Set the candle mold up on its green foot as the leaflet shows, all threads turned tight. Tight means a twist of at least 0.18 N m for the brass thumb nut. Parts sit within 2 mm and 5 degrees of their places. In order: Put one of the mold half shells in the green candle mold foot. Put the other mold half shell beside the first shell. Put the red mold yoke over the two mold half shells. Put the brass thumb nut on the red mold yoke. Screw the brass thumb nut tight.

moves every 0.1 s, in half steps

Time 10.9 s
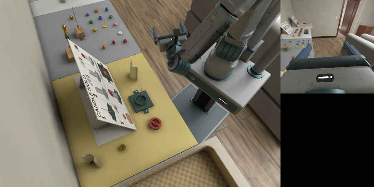C558 R537643427490507599598481511110e590567387

hold
R499500494498500498500
R496498485493498495500
R489496462483496488500
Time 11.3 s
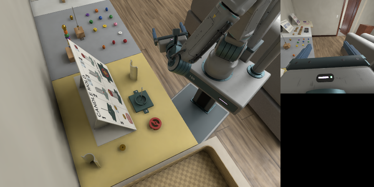C558 R536642424490511599597479512110e591566388

R482496433471492476460
R475496412462486469460
R474496406460482469460
R472496404458480468460
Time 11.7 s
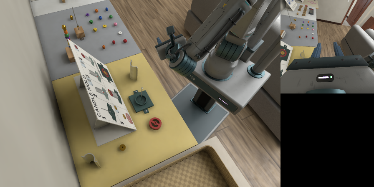C558 R531642406485540590588464530031e596564393

R472496402457476470485
R472494402459472473500
R472494402459470474500
R470496401459468476500
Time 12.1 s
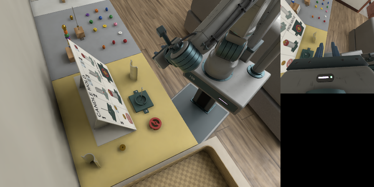C558 R525641384480569570572462559026e598564395

R472496404460466479500
R472496402460464481500
R472496402462462485500
R470496401461460489500
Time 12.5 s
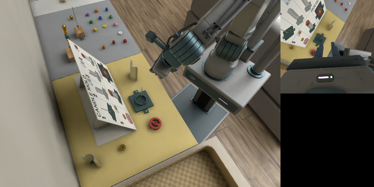C558 R519640363475588541547475584026e597564395

R470496401461458491500
R470496403460458495500
R470498403462458499500
R472498406464458501500
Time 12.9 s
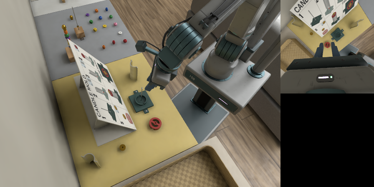C558 R512639342471595506518500598026e595564394

R474498408465460506500
R476498418469466508500
R480496433473472507500
R484498450479478505500
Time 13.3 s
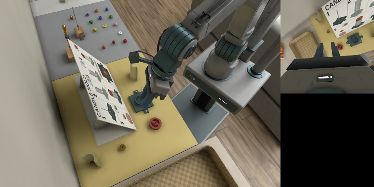C558 R508638325468592478493521598026e593565393

R488502466487486504500
R494502481494492503500
R497500492496496501500
hold
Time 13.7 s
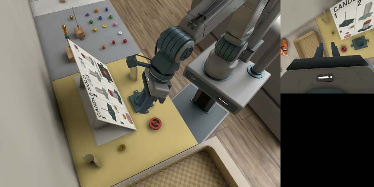C558 R506638322468590472488525596026e592565392

hold
hold
R495502495502502500500
R484506486504506501500
R462524465510514501500
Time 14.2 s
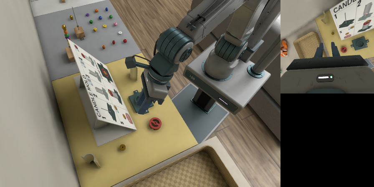C558 R505638320467591474489524597026e590566390

R442546446514522502500
R428574430518528502500e441562383
R421592425520532505496e439586367
R419600423519532509500e439608365
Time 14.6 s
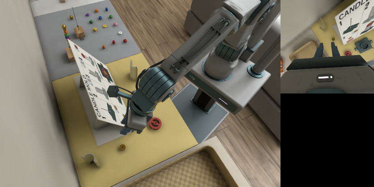C558 R490652307462592493508511599023e577579367

R421602425517532510500
R432602437515528510500
R446600451511522509500
R467588472507512507500
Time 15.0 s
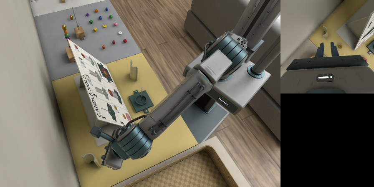C558 R475674293457590512528501596022e565606345

R485570488
R496542497500502502500
R500518500
R500504498
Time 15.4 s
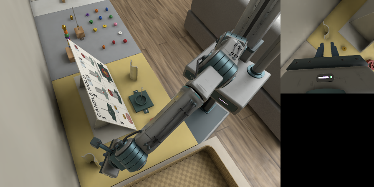C558 R474684292456589514531500595022e563613341

R500500500
hold
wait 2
R491504495500502500500
R483510490
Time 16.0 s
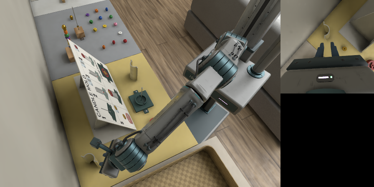C558 R473685291456589514531500595022e562614341

R479526493500502498500
R480534501
R479540505
R481538506
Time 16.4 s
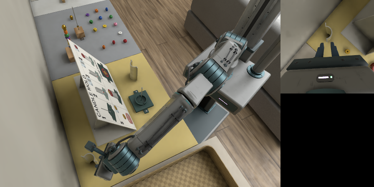C558 R468691291457589515532500595022e558622340

R485528506
R491516505
hold
hold
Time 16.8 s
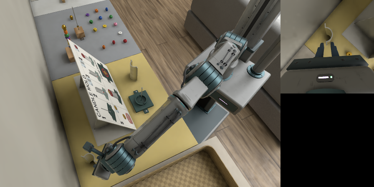C558 R466696292457589515532500595022e556624340

R500500500500500500478
hold
R500500500
hold
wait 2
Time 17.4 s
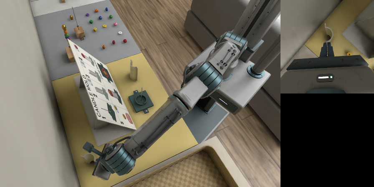C558 R466696292457589515532500595002e556625340

R500490500
R504480501
R513460506500502500500
R531450512500504500500
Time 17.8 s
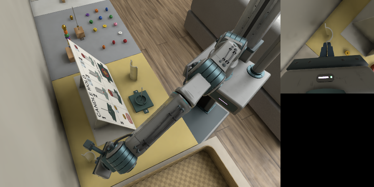C558 R468690293457589515533500594002e557621341

R567458529500508502500
R601476545500514500500e590396508
R626488557502518500500
R633496564502520500500
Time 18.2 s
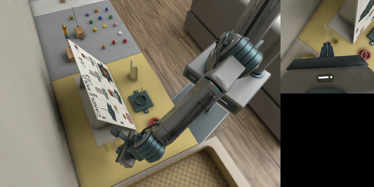C558 R491685302458589519542501591002e574601343

R630500569502520498500
R622500572500520498500
R608500571502520498500
R596500569502522500500e565458531
